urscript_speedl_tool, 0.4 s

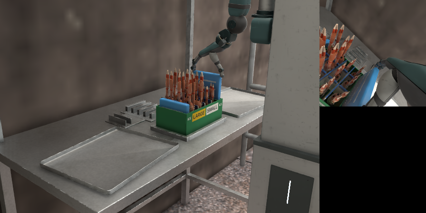R 196 326 1400, 1 100 1, -76 0 65, 96, tips 15 -24 116, 21 116 118, 5 116 120. Base. Camera 522, 0 32 95, 100 0 0

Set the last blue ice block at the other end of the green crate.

speedl(in_tool([0.000, 0.001, 0.120, -0.01, -0.02, -0.02]), a=5)
rq_move(0)
set_thumb([0.002, 0.003, 0.000])
set_index([0.000, 0.000, 0.000])
set_middle([0.000, 0.000, 0.000])
set_base([0.000, 0.000, 0.000])
